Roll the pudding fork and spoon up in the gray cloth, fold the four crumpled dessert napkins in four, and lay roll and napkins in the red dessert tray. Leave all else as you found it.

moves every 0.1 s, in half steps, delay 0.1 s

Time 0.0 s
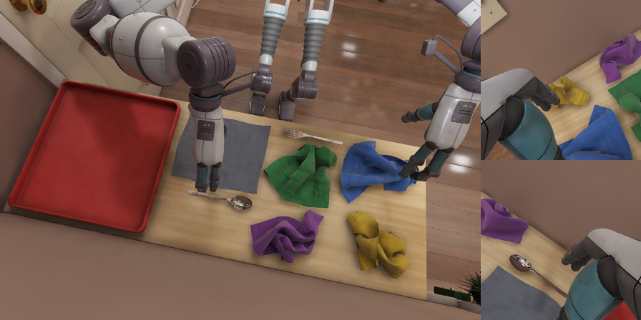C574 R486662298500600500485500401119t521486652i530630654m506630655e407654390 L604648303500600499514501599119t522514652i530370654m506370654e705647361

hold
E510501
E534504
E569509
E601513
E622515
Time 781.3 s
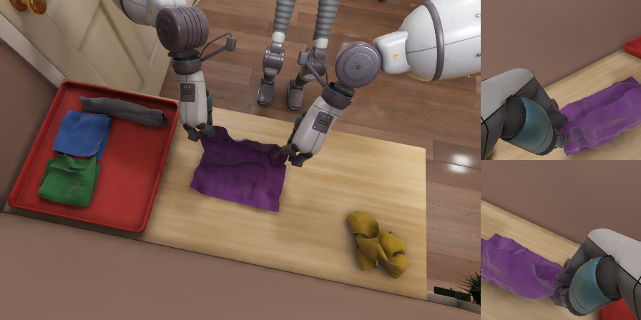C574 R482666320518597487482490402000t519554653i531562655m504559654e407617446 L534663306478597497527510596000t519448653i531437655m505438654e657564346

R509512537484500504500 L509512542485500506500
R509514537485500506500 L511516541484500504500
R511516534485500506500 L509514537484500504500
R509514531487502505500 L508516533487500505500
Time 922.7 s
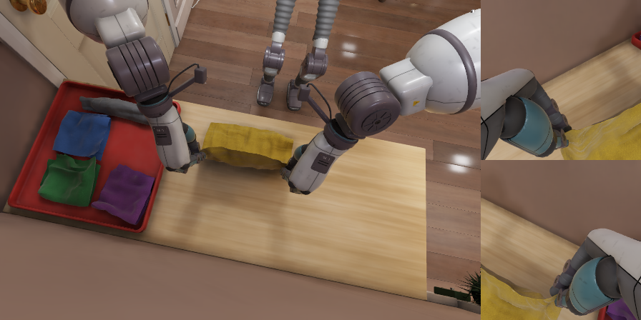C574 R476658298528595515493517402000t517553653i530561654m504561655e413587421 L532659288485596522528483595000t520449653i530437655m506438654e651567344

R493528458506500500500 L490526461506500500500
R492528460506500500500 L492526460506500500500
R492528460506500500500 L493528462508500497500
R492528460506500500500 L491524463506500498500e464526490
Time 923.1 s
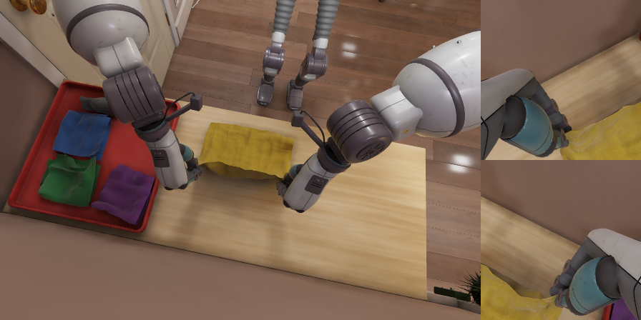C574 R474663290529594520493523403000t517553653i530561654m504561655e418589412 L531665281486595526527478594000t520449653i530437655m506438654e645573342

R491528463506500500500e527508458 L491524463506500498500e464522490
R493524464506500500500 L492522467506500498500
R493522469506500500500 L495520468506500498500
R494522472506500500500 L494518472504500499500
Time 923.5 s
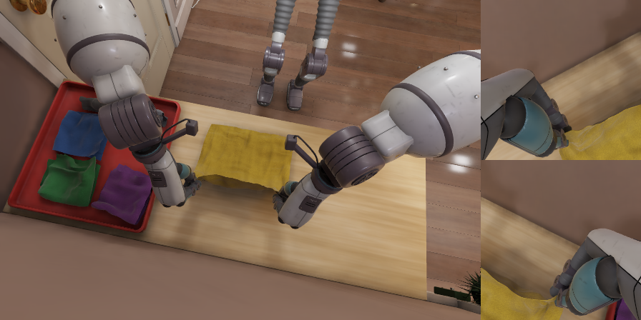C574 R472669282530592525493528404000t517553653i530561654m504561655e424592402 L529670273488594532527472592000t520449653i530437655m506438654e637580340

R495518476504500501500 L493516475504500499500
R496514478503502501500 L494512479504500499500
R498510484503500501500 L496510484
R497506491 L499508492
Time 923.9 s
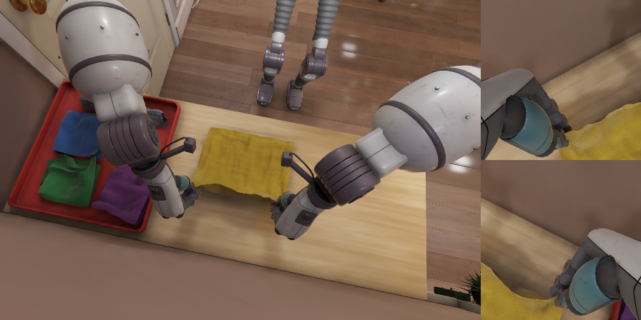C574 R472672278530592527493531405000t517553653i530561654m504561655e428594398 L528672269488593534527470591000t520449653i530437655m506438654e633584339

R499502496500500500500 L501502497500498500500
hold
L500498500
hold
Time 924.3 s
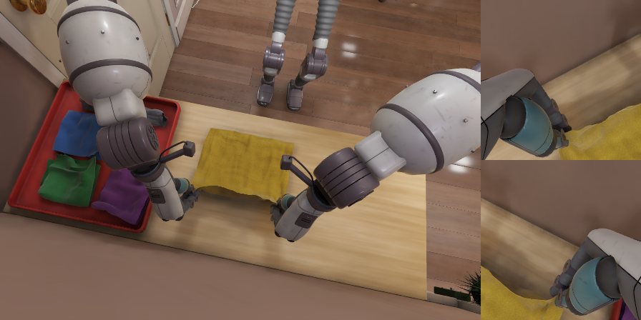C574 R471673277530591528493531405000t517553653i530561654m504561655e429595397 L528673268488593534526470592000t520449653i530437655m506438654e633585339

hold
hold
R503492508494500502500 L502494506496500501500
R504484516490500502500 L505488513490500502500
R505476524484500502500 L508482523484500504500
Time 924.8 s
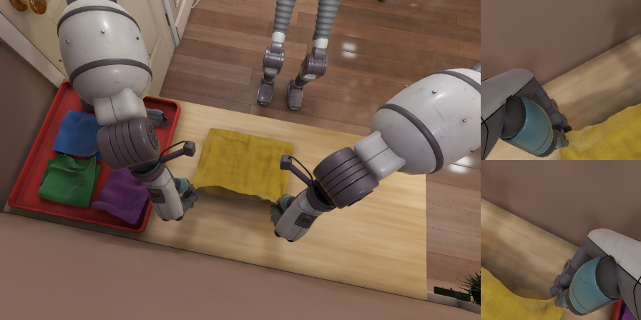C574 R471673278529592527493530405000t517553653i530561654m504561655e428595398 L528673268488593534526470592000t520449653i530437655m506438654e633585339

R506476528481500501500e465484549 L508480527481502505500e537458508
R507480530479500501500 L508482527481500505500
R507484530481500501500 L508488529483500506500
R507494530481500501500 L508496529485500506500
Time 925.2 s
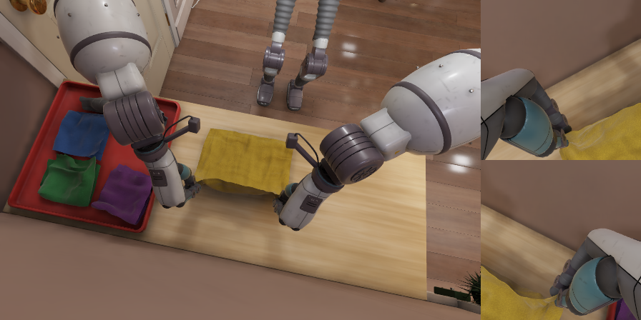C574 R473668282528595515493517402000t517553653i530561654m504561655e421592407 L530669272485597522527483595000t520449653i530437655m506438654e640577340

R507496530483500500500 L508498529485500506500e529476509
R508498533483500500500 L509500531484500504500
R509498535483500500500 L510500533484500504500i498526488
R509500537484500502500 L509500535484500504500
